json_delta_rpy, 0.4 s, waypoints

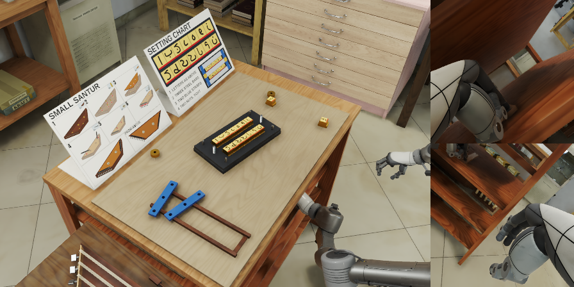R 434 -368 507, 18 3 -98, 97 17 18, 41, tips 14 23 134, 26 79 135, 7 80 135, -11 43 71. L 745 -34 476, 69 -12 -72, -71 13 -70, 0, tips 22 -48 87, 18 -54 135, 7 -47 81, -11 -43 72. Base. Camera 372 1021 1843, 41 -59 -70, -82 -57 0

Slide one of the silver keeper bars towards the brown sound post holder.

{"right": {"position": {"x": -37.3, "y": -55.4, "z": -0.3}, "rotation": {"roll": -1.0, "pitch": 5.0, "yaw": -4.9}, "thumb": {"thumb_x": -0.2, "thumb_y": 0.4, "thumb_z": -0.2}, "index": {"index_x": 0.0, "index_y": 0.3, "index_z": 0.0}, "middle": {"middle_x": 0.0, "middle_y": -0.7, "middle_z": 0.0}, "ring": {"ring_x": 0.0, "ring_y": 0.2, "ring_z": -0.3}}, "left": {"position": {"x": -29.3, "y": -36.0, "z": -0.6}, "rotation": {"roll": 0.0, "pitch": 0.1, "yaw": -3.3}, "thumb": {"thumb_x": -0.1, "thumb_y": -0.6, "thumb_z": 0.3}, "index": {"index_x": 1.1, "index_y": 7.3, "index_z": -2.3}, "middle": {"middle_x": 0.0, "middle_y": 0.0, "middle_z": -0.1}, "ring": {"ring_x": 0.0, "ring_y": 0.0, "ring_z": -0.1}}, "base": {"forward": 0.2, "left": 0.0, "turn_left": 0.0}}
